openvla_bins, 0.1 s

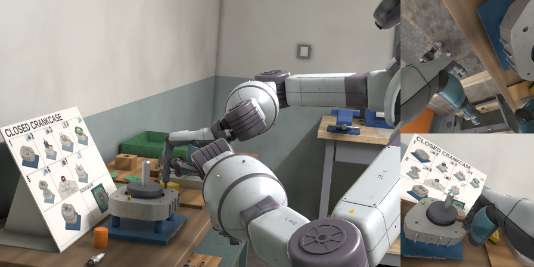R -81 113 1648, -41 89 20, -82 -45 35, 0, tips 30 55 100, 26 61 154, 8 54 93. L 77 181 1583, 26 1 97, -6 -100 3, 119, tips 21 14 152, 30 -130 154, 6 -130 154. Base. Camera 1380, 7 -98 -17

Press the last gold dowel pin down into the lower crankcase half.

128 129 128 128 128 128 0 128 128 128 128 130 129 128 128 128 128 128 128 128 128 128 255 128 128 128 128 128 128 128 128 128 128 128 128
